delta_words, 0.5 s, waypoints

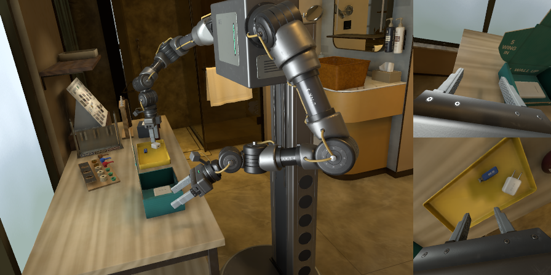R -317 547 1521, 1 100 0, 12 0 99, 53. L -146 514 872, -86 50 -8, -10 0 100, 80. Base. Camera 641, -3 35 94, 100 9 0

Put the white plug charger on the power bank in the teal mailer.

R left 17 down 12 away 91 cw 33 L right 0 B500500500
